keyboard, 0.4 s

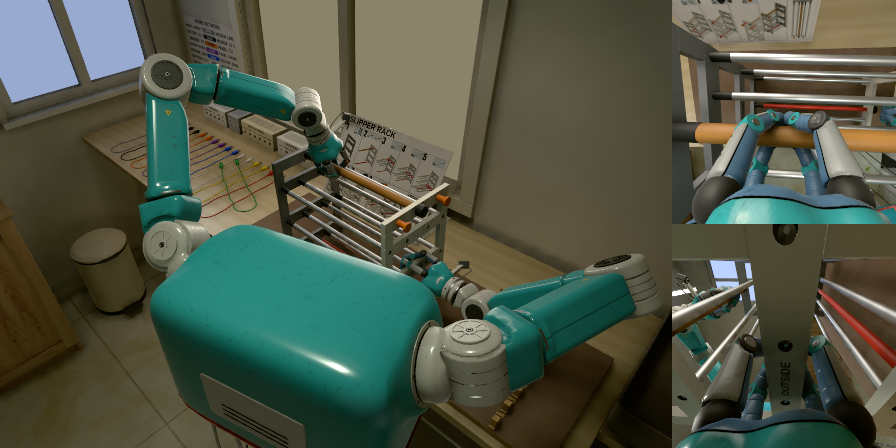R 140 764 850, -69 -1 73, -52 71 -48, 0, tips 0 -7 120, 5 0 118, 0 7 119, -4 0 118. L -20 619 1032, 28 92 28, 96 -28 -6, 2, tips 0 8 122, 6 0 122, 0 -7 122, -8 0 121. Base. Camera 946, -2 61 80, 100 3 0

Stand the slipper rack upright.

R> a1 f14 x1 thumb 0 -1 2 index 2 1 2 middle 0 2 3 ring -2 0 2 L> f10 s1 x2 thumb 0 -1 -1 index -2 0 -1 middle 0 2 -2 ring 2 0 -1
